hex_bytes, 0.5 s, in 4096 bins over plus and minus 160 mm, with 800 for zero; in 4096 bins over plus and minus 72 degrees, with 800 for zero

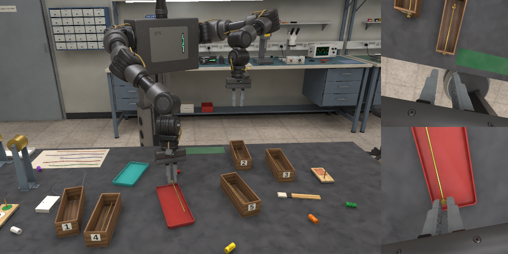R -80 584 931, 4 99 -12, -96 0 -28, 11. L 213 403 1284, 0 99 -14, -100 0 -1, 23. Base. Camera 635, -1 37 93, 100 2 0

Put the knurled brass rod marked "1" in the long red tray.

7DE80492A7FF7F1801C466ED80CD908038017F2CB9800800800
